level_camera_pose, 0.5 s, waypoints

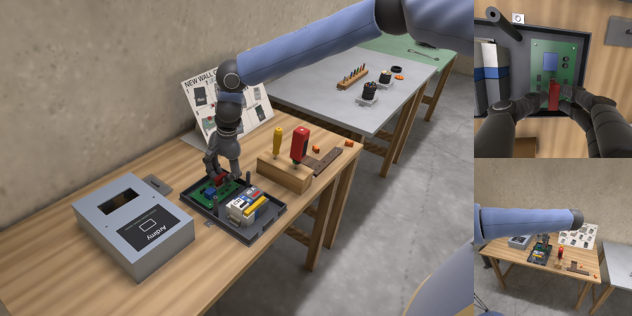R -37 725 866, -9 99 8, -77 -12 63, 18, tips 0 -20 176, 15 20 178, -15 20 177. Base. Camera 790, 1 60 80, 100 -2 0
R491681466491599508423488563018t500500500i500500500m500500500 B500500500

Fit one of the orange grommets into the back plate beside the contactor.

R491681466491599508423488563033t500492501i500507500m500507501
